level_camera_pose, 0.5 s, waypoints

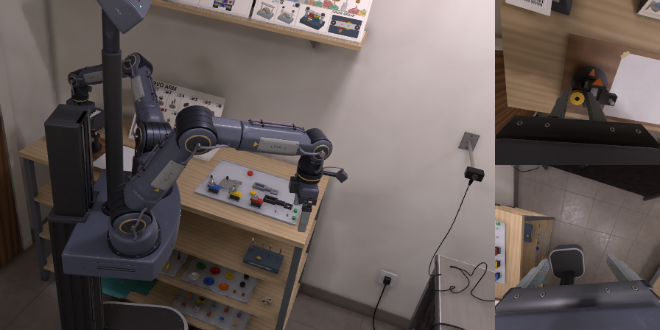R 247 776 1032, 0 100 0, 1 0 -100, 110. L -603 1013 1822, 0 100 0, 98 0 -22, 34. Base. Camera 1136, 7 52 85, 99 -13 0
R562694508500600500501500400110 L349753705500600500598500478034 B500500500

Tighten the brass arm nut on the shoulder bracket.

L349753705500600500568500573034
